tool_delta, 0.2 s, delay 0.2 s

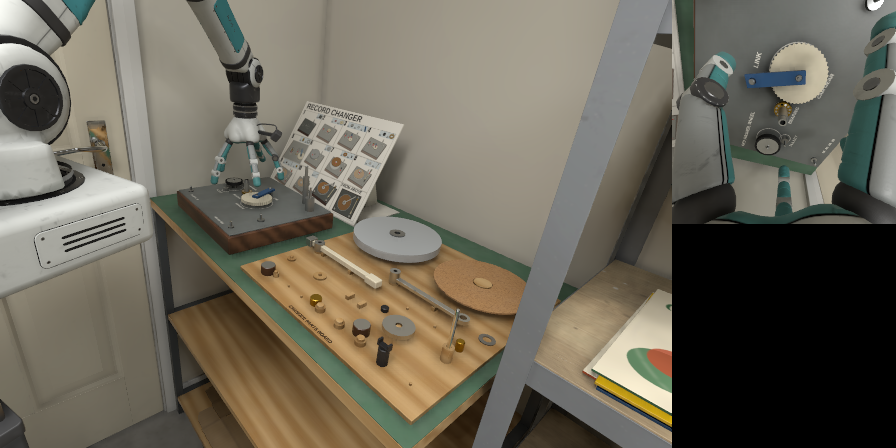R -212 322 995, 0 100 0, -99 0 -11, 158, tips 0 -90 146, 113 -36 129, 53 72 147, -52 72 147, -111 -36 131. Base. Camera 436, 3 41 91, 100 -8 0

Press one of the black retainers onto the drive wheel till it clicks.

R520487468500500502477t500516500i500500500m491488499r509488499l498500498 B500500500
